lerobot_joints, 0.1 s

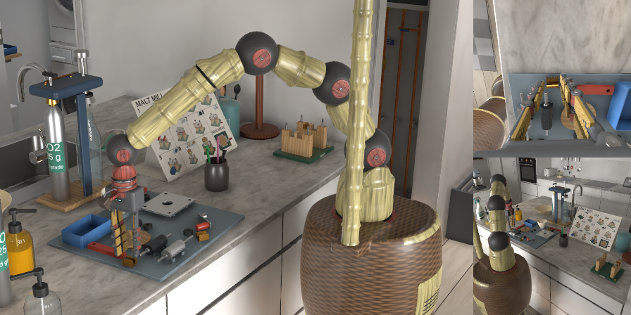R joints -50 29 27 73 0 51 131, 459 517 64, 0 0 -100, 99 16 0, 35. Torso joints 254. Base. Camera -794 1714 990, 56 -75 -36, -80 -60 0
{"j1.pos": -50.3, "j2.pos": 28.9, "j3.pos": 26.8, "j4.pos": 73.1, "j5.pos": -0.2, "j6.pos": 50.9, "j7.pos": 131.3, "grip.pos": 27, "t1.pos": 253.9, "forward.pos": 0.0, "left.pos": 0.0, "turn_left.pos": 0.0}

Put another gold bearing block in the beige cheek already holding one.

{"j1.pos": -50.2, "j2.pos": 29.8, "j3.pos": 27.4, "j4.pos": 73.0, "j5.pos": -0.2, "j6.pos": 49.5, "j7.pos": 131.2, "grip.pos": 27, "t1.pos": 253.8, "forward.pos": 0.0, "left.pos": 0.0, "turn_left.pos": 0.0}
